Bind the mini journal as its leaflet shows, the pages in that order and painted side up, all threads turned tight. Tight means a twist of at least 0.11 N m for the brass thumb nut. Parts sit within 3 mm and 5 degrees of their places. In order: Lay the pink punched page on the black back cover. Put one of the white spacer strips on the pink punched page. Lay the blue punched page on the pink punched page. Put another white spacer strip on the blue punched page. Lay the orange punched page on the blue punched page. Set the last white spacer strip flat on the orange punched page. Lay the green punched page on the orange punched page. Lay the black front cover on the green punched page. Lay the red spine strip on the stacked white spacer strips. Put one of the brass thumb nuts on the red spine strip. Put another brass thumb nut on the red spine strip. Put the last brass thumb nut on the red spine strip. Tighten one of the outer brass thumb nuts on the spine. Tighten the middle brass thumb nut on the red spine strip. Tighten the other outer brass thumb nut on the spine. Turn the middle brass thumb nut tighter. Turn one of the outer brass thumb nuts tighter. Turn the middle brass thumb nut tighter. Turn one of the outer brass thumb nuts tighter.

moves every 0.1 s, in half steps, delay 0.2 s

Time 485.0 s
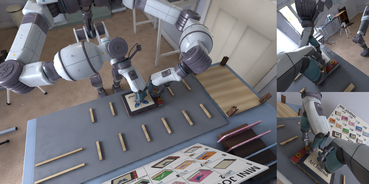C553 R496649358501600500550499413000t521549652i533569654m508568653e369612358 L518649363489599498599511513005t521457652i535422655m506442649e571617470

Li499503500m502493502
Lt500499500m502496501
hold
hold
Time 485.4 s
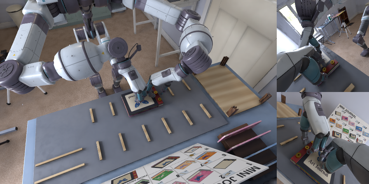C553 R496649358501600500550499413000t521549652i533569654m508568653e369612358 L518649363489599498599511513022t521464653i534420655m508423654e571617470

L502488497
L502474497
L503472495500494500500
L506482492502486501500
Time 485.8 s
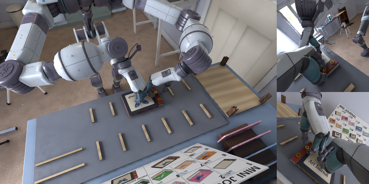C553 R496649358501600500550499413000t521549652i533569654m508568653e369612358 L518648363489599498599511513021t521463653i533421655m509422654e571616470

L508492488502476501500
L507500486500470500500
L508504484500468500500
L508504484499470502500e512494525
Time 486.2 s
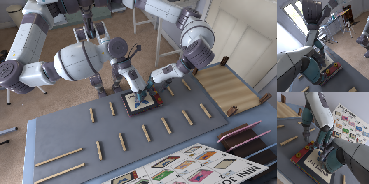C553 R496649358501600500550499413000t521549652i533569654m508568653e369612358 L519643362489599498597511522021t521463653i533421655m509422654e572615471

L508504484499468502500
L507504486500468500500
L507502486500468500500
L508504484500468500500
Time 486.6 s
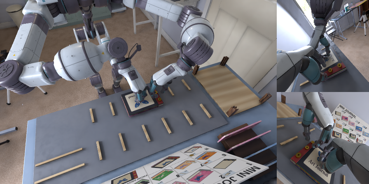C553 R496649358501600500550499413000t521549652i533569654m508568653e369612358 L520644359490599495589511544021t521463653i533421655m509422654e574614476

L508504484499468502500
L506504484499468502500
L507504486498468499500
L507504486498470499500e508488517
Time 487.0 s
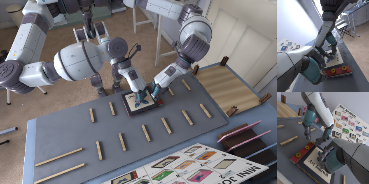C553 R496649358501600500550499413000t521549652i533569654m508568653e369612357 L522643356491599494577511563021t521463653i533421655m509422654e576613480

L506506487500476500500e507486514
L505510489499482502500e503496509
L504520493500490500500
L503526495
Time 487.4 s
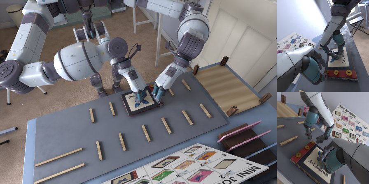C553 R496649358501600500550499413000t521549652i533569654m508568653e369612358 L523644354493599492562511578021t521463653i533421655m509422654e577611483

L502526497
L502524497
L502516497
hold
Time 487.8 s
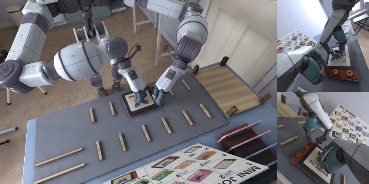C553 R496649358501600500550499413000t521549652i533569654m508568653e369612358 L523648353493599491558511581021t521463653i533421655m509422654e577613484

hold
Lt500499500i500503499m500502500
Lt500496500i500506499m500505500
L503502499i500506500
Lt500496500m500505500
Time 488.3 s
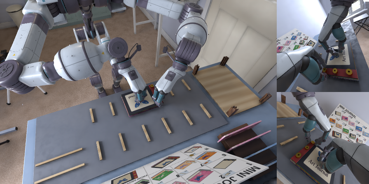C553 R496649358501600500550499413000t521549652i533569654m508568653e369612358 L523649353493599491558511581019t521463653i533423654m509423654e577613484

Lt500496500i500498500m500505500
Lm500505500
Lt500501500m500505500
Lm500505500
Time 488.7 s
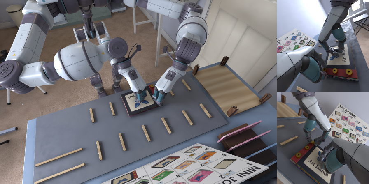C553 R496649358501600500550499413000t521549652i533569654m508568653e369612358 L523649353493599491558511581011t521458653i534424655m509429655e577613484

Lt501494499i500504499m500502499
Lt502481494i499510497m499506496
Lt503470488i498515495m498511493
Lt504468486i497516494m499511493
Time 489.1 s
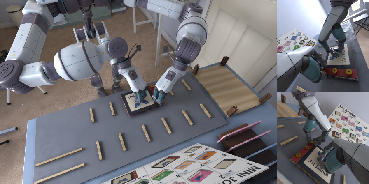C553 R496649358501600500550499413000t521549652i533569654m508568653e369612358 L523649353493599491558511581008t521457653i534424654m509434654e577613484

Lt505471488i497517494m499507496
hold
L499502494500502500500i497518494m499505498
L499502494500512500500t506471488
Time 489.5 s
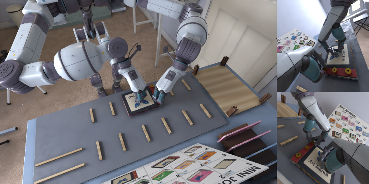C553 R496649358501600500550499413000t521549652i533569654m508568653e369612358 L523649354493599491558511581000t520453652i534424654m508442649e577613484

L500502493500526500500i496519493m500505498
L500502493500532500500
L498502492500534500500
L497504493502534501500
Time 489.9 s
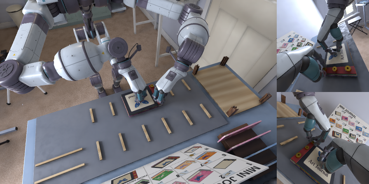C553 R496649358501600500549499413000t521549652i533569654m508568653e369612358 L523649353493599491567511573000t520452652i534424655m507442650e576614483

L497504493502532501500i497520493m500506497e488502468
L498506496502520501500
Lt507472488
Lt503477490i498509496
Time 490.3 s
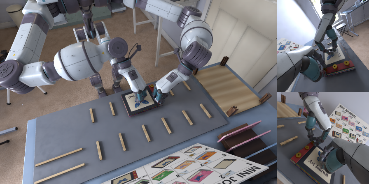C553 R495649358501600500550499413000t521549652i533569654m508568653e369612358 L523648353491599493582512557000t520451651i534427654m508442650e574615477

Lt503477490i498510496
L499514497
L499508497t502486494i499505498m500501499
L499500497t500504500i500496500m501490502
L499496497t499516503i501490502m501485503
L499492497t499517503i501489502m501485503
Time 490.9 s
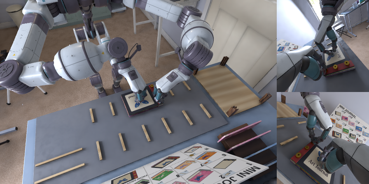C553 R495649358501600500550499413000t521549652i533569654m508568653e369612358 L523648353491599493582511556000t523446650i533432653m508440651e574615475

L501492498500496500500m501489502
L501496498499492502500i500497500
L503500499499484502500
L503502499498478503500m500499500
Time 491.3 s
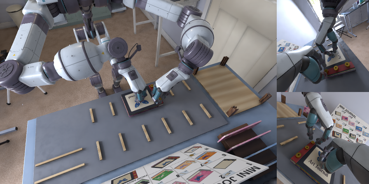C553 R495649358501600500550499413000t521549652i533569654m508568653e369612358 L523646353491599494582511556018t522461653i534422655m509424654e574614475

L503502499498474503500
L502504501497472505500e513494535
L502506501497474505500
L504504501496476502500
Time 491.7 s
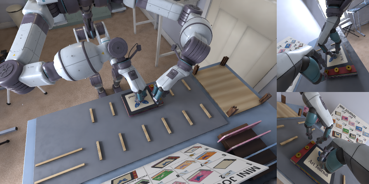C553 R496649358501600500550499413000t521549652i533569654m508568653e369612358 L523645353490599491573513567021t522463653i534421654m509421654e576614480

L503506499496482502500
L502508497499488502500
L502512497499494502500
L501512496
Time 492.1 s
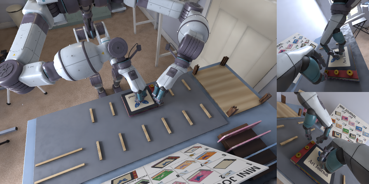C553 R495649358501600500550499413000t521549652i533569654m508568653e369612358 L523645353490599487560517578021t522463653i534421654m509421654e578613486

L501514498
L502514497
L502514497
L502512497
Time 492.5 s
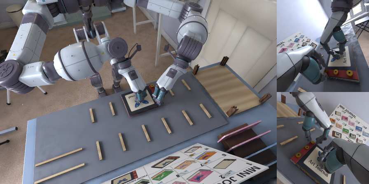C553 R496649358501600500550499413000t521549652i533569654m508568653e369612358 L523647353490598486557518580021t522463653i534421654m509421654e578614487

L501510498
L502508497
L502508497
hold
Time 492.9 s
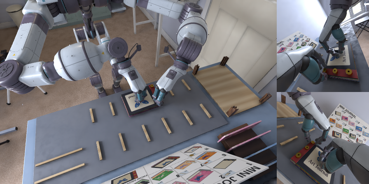C553 R496649358501600500550499413000t521549652i533569654m508568653e369612358 L523649353490598486558518580021t522463653i534421654m509421654e578615487

hold
L502504497
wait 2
L501504498501498498500t500496500i500503500m500503500
Lt500495500i500504500m500505500
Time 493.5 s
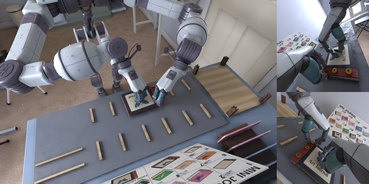C553 R496649358501600500550499413000t521549652i533569654m508568653e369612358 L523649353490598486558518580021t522463653i534421654m509421654e578615487

L501504498503498499500t500495500i500504500
L502506497502500501500t500495500i500505500m500505500
L501504496500512500500t500495500i499500500m500505500
L501504496500522500500t500500499i500499500m500505500
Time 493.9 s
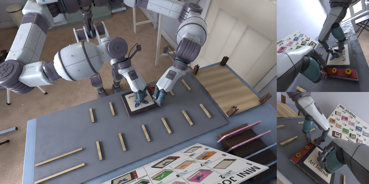C553 R495649358501600500550499413000t521549652i533569654m508568653e369612358 L523650353491599487557516581013t522459653i534424655m509426654e578615487

L502506494500526500500t500501499m500505500
L502504494502528501500m500505500
L503504495502528501500t500494499i499503499m499502499e492500473
L502504494502526501500t502481494i498509497m499506496
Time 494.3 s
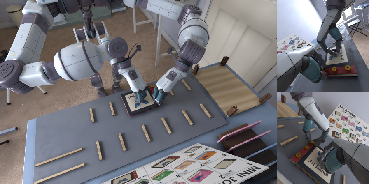C553 R495649358501600500550499413000t521549652i533569654m508568653e369612358 L523650353489599487568517571011t522459653i534424655m509432654e577616485

L502504497500516500500t503470489i498514495m499510494
Lt504468487i498516494m499511494
Lt505471488i497517494
Li497518494m499506497
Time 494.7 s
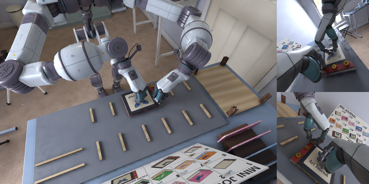C553 R496649358501600500550499413000t521549652i533569654m508568653e369612358 L523650353487599489578517560000t520453652i534425654m508440650e575616480

L499502494502502501500m499506497
L499502494502514501500i497519493m499507497
L499504494500526500500t507472489i496519493
L497504493500532500500
L497502493500532500500
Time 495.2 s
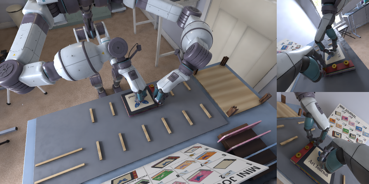C553 R496649358501600500550499413000t521549652i533569654m508568653e369612358 L523650353486599490580517557000t520452652i535425655m508441650e574617479

L499504494503522499500t506470488i496520493m500507497
L498504496
hold
hold
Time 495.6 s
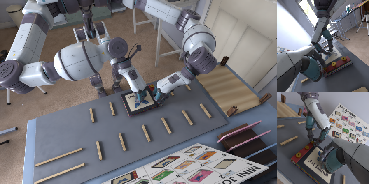C553 R496649358501600500550499413000t521549652i533569654m508568653e369612358 L523650353485599493590517540000t521452652i534425655m507443650e571618472

L498504496500514500500
L496504495500528500500
L497504493502534501500i496522491m500505496e479494455
L497504493502534501500
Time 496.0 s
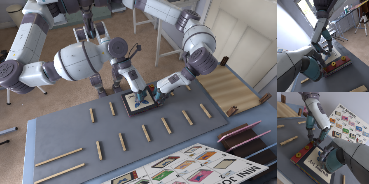C553 R495649358501600500550499413000t521549652i533569654m508568653e369612358 L523649353485599494592516536000t521452653i534424655m508443650e571617470

L496504495500522500500
hold
hold
L502502497500500500500
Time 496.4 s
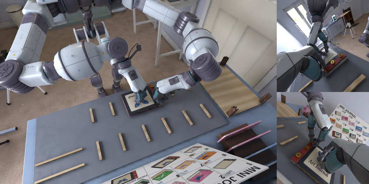C553 R495649358501600500550500413000t521549652i533569654m508568653e369612358 L523649352484599497597517516000t523453653i533424656m509444649e567617463

hold
hold
hold
L502504497t502471487m499504498
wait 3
Lt502473489i497523492
Lt500487496i499511497m499502499
Lt500501500i499500500m500499500
Li499500500
Lt500501499i500499499m500498500
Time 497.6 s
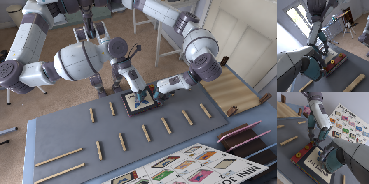C553 R496649358501600500550499413000t521549652i533569654m508568653e369612358 L523649352484599496597516517000t523453653i534422656m508444649e567617463

Lm500499500
Lt499501499i500499499m501498500
Lt499505500i499496500m501493501
Lt498509501i500493500m501484504
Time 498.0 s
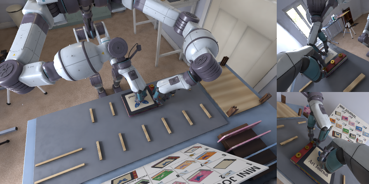C553 R496649358501600500550499413000t521549652i533569654m508568653e369612358 L523650352484599496597516516003t524455652i534420655m508443649e567617463

Lt498507501i500496500m501485504
Li501500500m500486504
Li500504499
Li500504499
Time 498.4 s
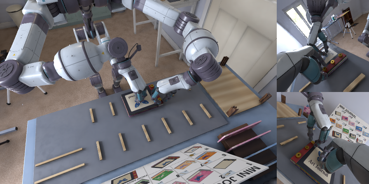C553 R496649358501600500550499413000t521549652i533569654m508568653e369612358 L523649352484599496597516516021t522463653i533415655m510428653e567617463

Li500504499m499498500
Li500503500
hold
hold
L499490497503502499500
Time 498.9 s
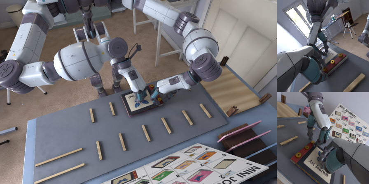C553 R496649358501600500550499413000t521549652i533569654m508568653e369612358 L523649352484599496597516516022t521463653i534420654m509421654e567617463

L496476499503500499500i500501500
L495474504502494501500
L497484512500486500500
L496494521500478500500
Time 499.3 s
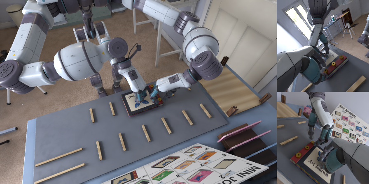C553 R495649358501600500550499413000t521549652i533569654m508568653e369612358 L522646353484599497597516516022t521463653i533421655m509421654e567616462

L492500526500472500500
L491504528501470503500
L491504528501470503500e528496567
L493504529499470502500
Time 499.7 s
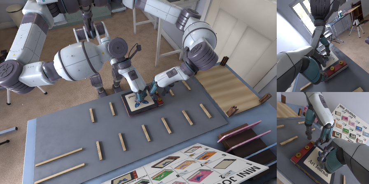C553 R496649358501600500550499413000t521549652i533569654m508568653e369612358 L521644357485599495593515533021t521463653i533421655m509421654e571616470

L492502531499468502500
L492504531499468502500
L491504528500468500500
L491504528500470500500
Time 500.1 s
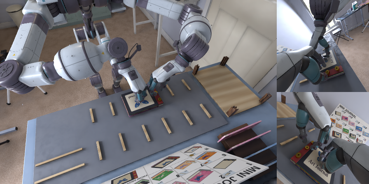C553 R496649358501600500550499413000t521549652i533569654m508568653e369612358 L519644364486599491583516553021t521463653i533421655m509421654e577615484

L491502528499470502500
L493502529499470502500
L492504526499470502500
L493508522500476500500
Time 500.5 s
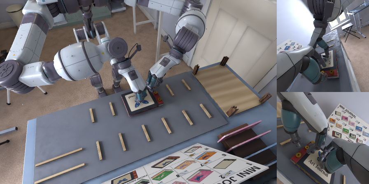C553 R496649358501600500550499413000t521549652i533569654m508568653e369612358 L516644370489599488569516570021t521463653i533421655m509421654e580613496

L494514516502482501500e507486529
L498520506e503494517
L502524501
L502526497500500500500
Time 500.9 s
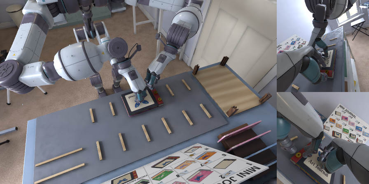C553 R495649358501600500550499413000t521549652i533569654m508568653e369612358 L515645375490599487557516581021t521463653i533421655m509421654e582610504

L502524497
L502514497
L502508497
hold
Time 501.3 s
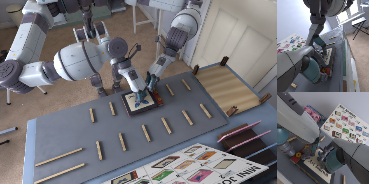C553 R496649358501600500550499413000t521549652i533569654m508568653e369612358 L515650375491599487557516581021t521463653i533421655m509421654e582611505

hold
Lt500498500i500502500m500501500
Lt500495500i500505500m500504500
Li500505500
Lt500495500i500505500m500504500
Lt500501500i500500499m500504501
Lm500504501
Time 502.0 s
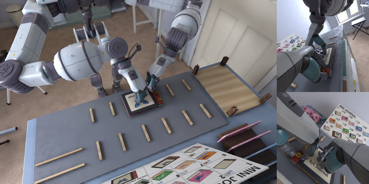C553 R496649358501600500550499413000t521549652i533569654m508568653e369612358 L515650375491599487557516581015t521460653i534424655m509424654e582612505

L502504497m500505500
Lm500506499
Li500499500m500506499
Lm500505500
